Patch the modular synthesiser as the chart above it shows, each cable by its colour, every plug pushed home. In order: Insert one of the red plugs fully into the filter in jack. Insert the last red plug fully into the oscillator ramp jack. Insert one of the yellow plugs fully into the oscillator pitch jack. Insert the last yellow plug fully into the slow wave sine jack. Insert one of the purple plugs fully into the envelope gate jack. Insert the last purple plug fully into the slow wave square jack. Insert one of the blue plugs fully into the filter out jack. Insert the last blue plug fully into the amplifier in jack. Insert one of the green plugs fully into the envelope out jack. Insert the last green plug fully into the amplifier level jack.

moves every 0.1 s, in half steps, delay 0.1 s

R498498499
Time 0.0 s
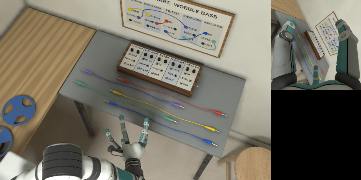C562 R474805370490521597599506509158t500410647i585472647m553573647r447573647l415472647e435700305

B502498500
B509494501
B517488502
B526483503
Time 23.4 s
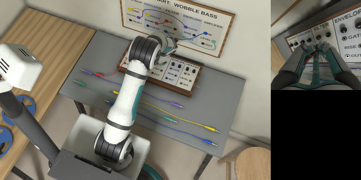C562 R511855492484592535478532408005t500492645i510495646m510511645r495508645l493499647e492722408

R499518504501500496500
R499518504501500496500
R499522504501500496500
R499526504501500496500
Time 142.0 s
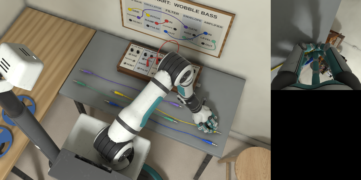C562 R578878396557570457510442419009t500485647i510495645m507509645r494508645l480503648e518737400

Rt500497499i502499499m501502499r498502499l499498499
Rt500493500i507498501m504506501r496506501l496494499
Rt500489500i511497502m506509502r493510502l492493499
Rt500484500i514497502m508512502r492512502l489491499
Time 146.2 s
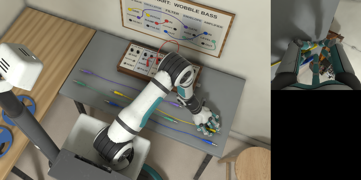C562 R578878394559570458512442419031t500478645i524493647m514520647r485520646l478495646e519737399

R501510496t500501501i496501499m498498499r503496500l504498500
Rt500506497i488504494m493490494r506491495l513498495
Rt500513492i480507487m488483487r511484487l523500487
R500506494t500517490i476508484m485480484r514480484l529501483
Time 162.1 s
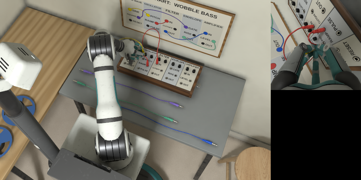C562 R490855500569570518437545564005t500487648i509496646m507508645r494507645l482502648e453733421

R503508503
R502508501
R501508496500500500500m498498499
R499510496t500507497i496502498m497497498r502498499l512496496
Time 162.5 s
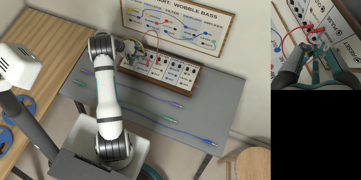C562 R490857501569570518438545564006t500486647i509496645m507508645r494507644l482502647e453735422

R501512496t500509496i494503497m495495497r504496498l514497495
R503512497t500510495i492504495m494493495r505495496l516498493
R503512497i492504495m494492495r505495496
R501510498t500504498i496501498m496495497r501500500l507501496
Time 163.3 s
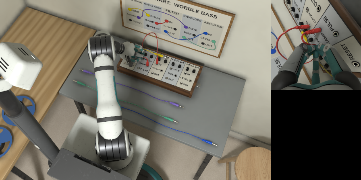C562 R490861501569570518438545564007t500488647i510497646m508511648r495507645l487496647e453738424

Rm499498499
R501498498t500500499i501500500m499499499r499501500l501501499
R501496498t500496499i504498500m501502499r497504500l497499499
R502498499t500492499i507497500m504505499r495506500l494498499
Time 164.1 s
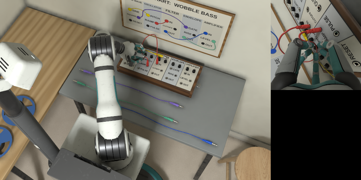C562 R490860501569570518438545564029t500476645i521493646m513518646r487518647l479493647e453738424

R509494497493492510500t500494502r499501500
R511486497485484523500
R516480496478480531500t500497503
R516480496475478536500t500498502
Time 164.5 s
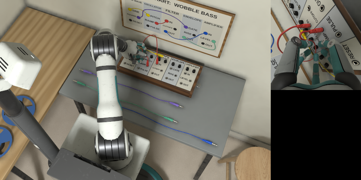C562 R491859501560578517429543555035t500472645i523493647m514519647r486519647l477493647e456734422

R513480500478478531500t500499502
R511484499484482525500t500500502
R505490497491490516500
Rt500500501
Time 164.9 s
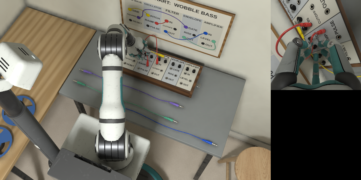C562 R492857501541591511414534539034t500473647i523493647m515519647r486519647l477493647e463729420

Rt500502499
Rt500503499
Rt500503499
hold
Rt500503500i497501500m498498500r502497500l502501500
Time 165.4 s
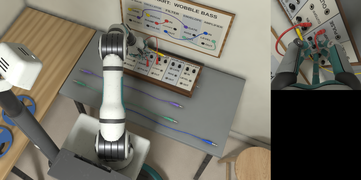C562 R492857501539591511413533538032t500476647i523493647m515519647r486520647l477493647e464729419

Rt500506500i495502500m497496500r503496500l505502500
Rm497496500r503495500
Rt500506500i495502500m496496500r503495500l505502500
Rt500506500i495502500m496496500r503495500l505502500
Rt500506500i495502500m497496500r504495500l505502500
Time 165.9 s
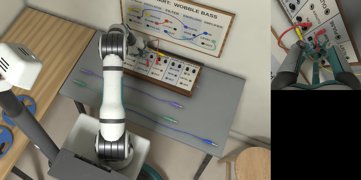C562 R492857501539591511413533538022t500482647i518494647m511516647r489516647l482494647e464729419

Rt500506500i495502500m497495500r504495500l505502500
Rt500506500i494502500m496495500r505494499l506502500
Rt500506499i494501499m496495499r505493498l506501499
Rt500506499i494502499m495494498r506493499l506501499
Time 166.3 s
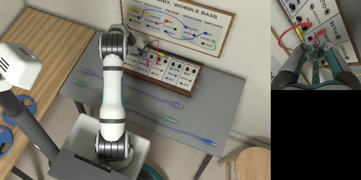C562 R492857501539591511413533538011t500489647i513496647m509511648r491511648l487496647e464729419

Rt500507499i492502501m494493501r507492501l507502501
Rt500507499i492502501m494493501r507492499l508502501
Rt500509499i490502499m493492498r508491497l510503499
R502500499t500509498i489503496m496495496l511503497
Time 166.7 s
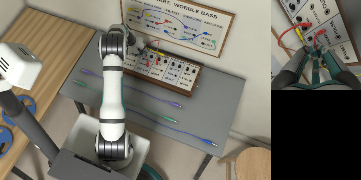C562 R492857501539591511413533538005t500491649i511497651m507509651r493509652l489497651e464729419

R502502499498500499500t500512495i487504494m493490494r508489494l513504494
R501508498496500501500t500527481i463511475m477468475r523467474l538511474
R501514498495500503500t500540466i446516449m466453449r534453447l554516448
R502518499494500505500t500545456i441518431m464449431r537449430l559517431
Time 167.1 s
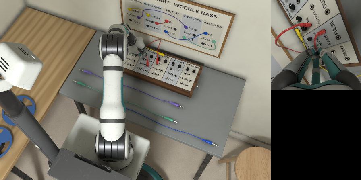C562 R492857501539592509413533537002t500493650i509498651m506508651r494508652l491498651e464730420

R502518499494500505500t500546456r536451431l557519432
R501516498m464452432
R501516498498500501500
R500512500
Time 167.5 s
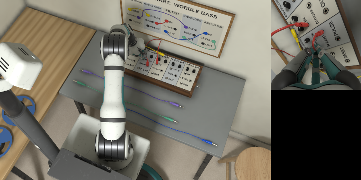C562 R492862501537593506413532536000t500492650i508497651m505506651r495506651l492497651e465733422

R502508499
hold
R502500499
R500492500r535451432
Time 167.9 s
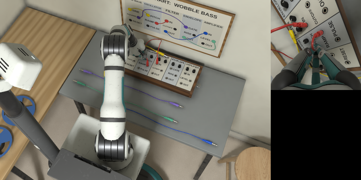C562 R493863501536593505412532536000t500492650i508497651m505506651r496506651l492497651e465735423

R500488500
R501492498
hold
hold
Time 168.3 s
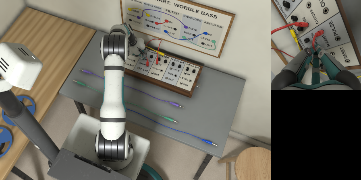C562 R492861501536593505412532536000t500492650i508497651m505506651r496506651l492497651e465734422

hold
hold
R501490498t500545458i444519436m465453436r534452435l556519434
R502482499t500531474i456515458m472464458r526463459l543515458
R503476497t500506489i481507482m488485483r511485483l517506483
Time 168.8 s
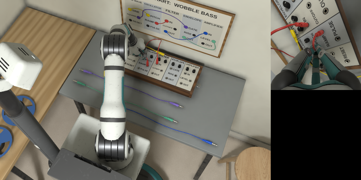C562 R492861501536593505412532536000t500492650i508497651m505506651r496506651l492497651e465733422

R506474495t500477496i512497494m507512495r492511495l486496495
R506474495t500460497i542488496m524537497r474536496l458488495
R506476495t500460499i548487493m528541494r471540494l452486494
R504482495t500476499i534490498m520529498r475535495l466490498
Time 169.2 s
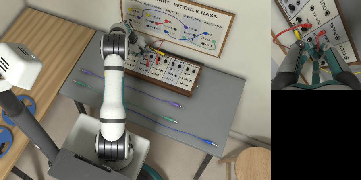C562 R493856501536593505412532536027t500472646i518493647m511514647r489515646l482494646e466730420

R504486495t500493500i512497499m508511499r491513499l488496500
R503488497t500500501i500500502m501501502r499501502l500500502
R503488497i497501502r503496503l503501502
R503488497m499498501r503496502
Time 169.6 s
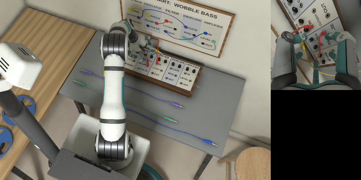C562 R494853500536593505412532536089t500449646i550484646m530542646r468544645l450484646e466728419

R503488497
R503488497
R501486496r501498500
R501486496
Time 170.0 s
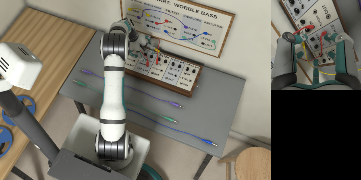C562 R494851500536593505412532536085t500450647i548485647m529540647r470541647l452485646e466727418

R501484496
R500480494
R498476491r501498500
R497470489
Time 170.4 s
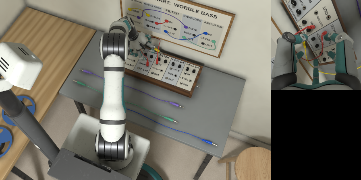C562 R494848500536593505412532536084t500450647i548485647m529540647r470541647l452485646e466725417

R496462486
R493454481
R488450478
R482444478
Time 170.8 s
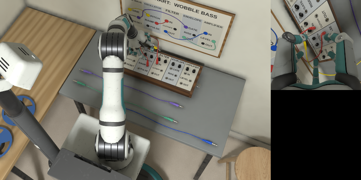C562 R493840497536593505412532536084t500450647i548485647m529540647r471540647l452485646e465719412

R477442479r501500500
R475442480r500501500
R475446484
R483456489
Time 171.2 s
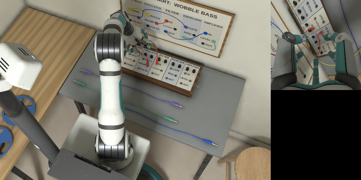C562 R488828493536593506412532536083t500450647i548485647m529540647r472540647l452485646e463711405

R489464495
R497472497
R499482498
R501490496
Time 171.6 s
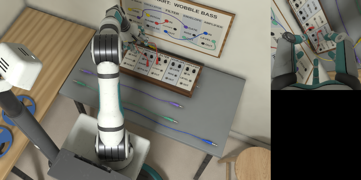C562 R485820492536593505412532536083t500450647i548485647m529540647r471540647l452485646e461708402

R501494496
hold
hold
R490500512502500499500t500502500i498500500m499499500r501498500l502500500
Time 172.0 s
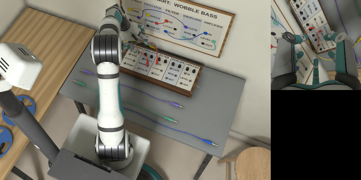C562 R485819492536593505412532536083t500450647i548485647m529540647r471540647l452485646e461707401

R479504527505500497500t500505500i495501500m497496500r503496500l505501500
R463510547511506493500t500508500i492503500m495493500r505493500l508503500
R452518563516514488500t500510500i490503500m493491500r506491500l510503500
R448530568524520484500t500511500i489504500m493490500r507490500l511504500
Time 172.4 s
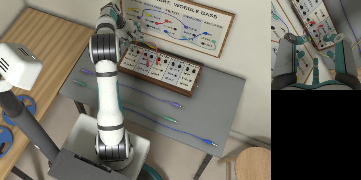C562 R479821500540591509415533541072t500456647i542486647m526536647r474535647l458486647e459711405

R452538565528526481500t500511500i489504500m493490500r507490500l511504500
R456542558533528481500t500505500i495502500m497496500r502497500l505502500
R460544551537528482500t500506498i492502497m495493497r505493497l508502497
R460552549538526484500t500501500i499500500m499499500r501499500l501500500
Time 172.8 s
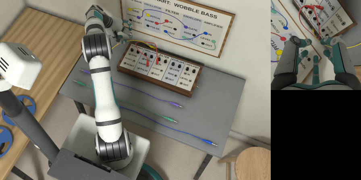C562 R469830515555582518430534563050t500467647i532490647m519527647r481527647l468490647e450724415

R463560547537522488500t500503500i496501500m498497500r502497500l503501500
R470570539529516492500t500502501l502501501
R479574527521512494500t500504499i494502498m496494498r504494498l506502498
R487570515t500512495i484505493m490486493r510486493l516505493
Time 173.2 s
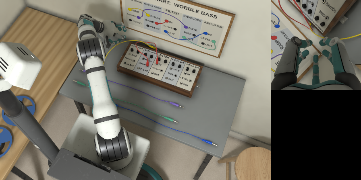C562 R462843525565571527443522579043t500471646i528491646m517524646r483524646l471491646e442740423

R494560505t500500501i501500500m500501500r500501500l499500500
R500550500t500497502i504499503l496499503
R501544498498500499500m505508504r495508504
R501534498l497499502
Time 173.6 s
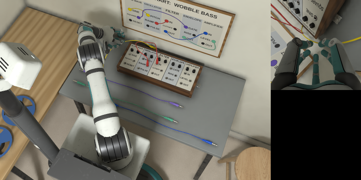C562 R461857526566570527445521581037t500472646i525492646m515521645r485521645l474492646e440753427

R501528498m501501501r499501501
R501516498500498500500i501500500
R501508496
hold
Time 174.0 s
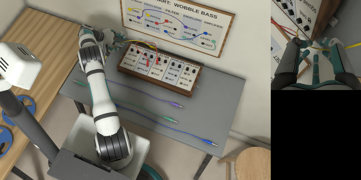C562 R461862526567570527445522580042t500471647i527491647m517523647r483523647l473491647e440759428

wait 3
Rt500502500i498501500m499498500r501498500l502501500
Rt500506500i495502500m497496500r503496500l505502500
Ri495501500m497496500
Rt500506500i494501500m497496500r503496500l505501500
Rt500506500i494501500m497496500r503496500l505501500
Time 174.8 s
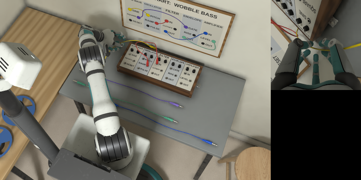C562 R461862526567570527445522580034t500476647i524492647m515521647r485521647l476493647e440759428

Rt500506500i494502500m497496500r503496500l505501500
Rt500506500i494502500m497496500r503496500l505502500
Rt500506500i494502500m497495500r503495500l505502500
Rt500506500i494502500m497495500r503495500l505502500
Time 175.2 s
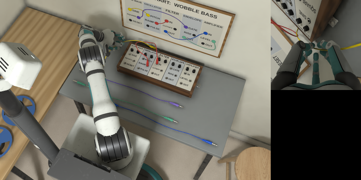C562 R461862526567570527445522580022t500483647i518494647m512516647r488516647l481494647e440759428

Rt500506500i494502500m497495500r503495500l506502500
Ri494502499m496495499r504495499l506502499
Rt500502499i497501499m498498499r502498499l502501499
Rt500507496i490503494m495493495r505493495l509503494
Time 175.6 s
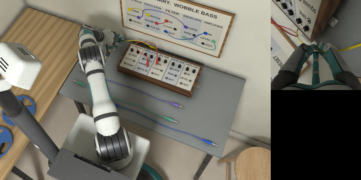C562 R461862526567570527445522580010t500489647i512496648m508511647r492511647l487496648e440759428

Rt500511494i484505491m491488492r508488492l515504491
Rt500513493i482506489m490486490r510486490l518505489
R496494499t500513493i482505489m490485490l516505490
R492488500t500512493i483505489m491486490
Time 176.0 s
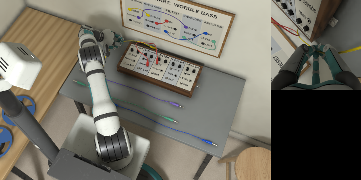C562 R461862526567570527445522580003t500492646i509497646m506509646r495507645l491497645e440759428

R484478499t500511493i485505490m492487491r507490492l513504492
R475468501t500510494i486504491m493489492r506491493l512503493
R470466502500498500500t500508495i488504492m494490493r505492495l510503494
R468466501i489504493m494491494r505493495l509503495
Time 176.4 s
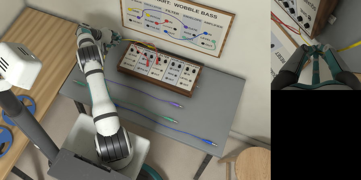C562 R457859527567570527445522580003t500492646i509497646m506509646r495507645l491497645e438758428

R466468500500498500500t500507496i489503494r504494496
R466468502m495492495l509502495
R465472504500496500500
R462474503500494500500i490503494l509502495
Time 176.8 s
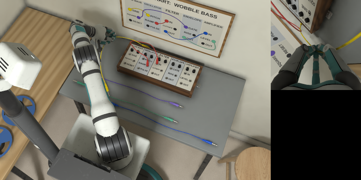C562 R450852528566569528444522579003t500491647i509497647m506509646r495507645l490497646e435756426

R460476503500494500500l508502495
R462476503500494500500t500507496
R462480503502494501500i491503494m496492495r503495496
R458482502502494501500r503495497l508502496
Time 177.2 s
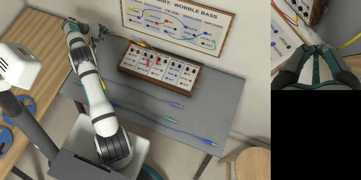C562 R441847529565570530440523577003t500491647i509497647m506510646r495507645l490497646e431755425

R456484500500494500500
R457486496500492500500i489503494m495492495r504494496l509503495
R456490493500492500500t500508496
R456492493500492500500
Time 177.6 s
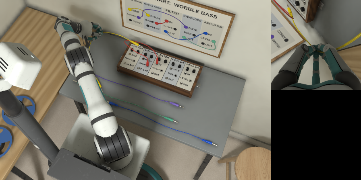C562 R432844530564569534436522574003t500491647i510497647m506509646r495507645l490497646e427755424

R459496492500494500500t500507496
R463496491500494500500i490503494r504495497
R473496492t500506497i491502495m496493496r503496498l507502497
R485496495502496501500i492502495
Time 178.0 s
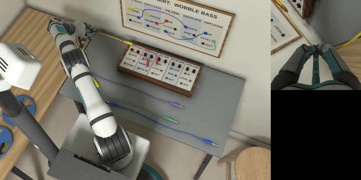C562 R423844529562569537433523571004t500491647i510497647m506510646r495507645l490497646e424756422

Rm496494496l506502496
Rt500505497i493502496m497494497r502497498l506502497
Rt500504498i494501497m497495498r501498499l504502498
Ri495501497m498496498r501499499l504501498
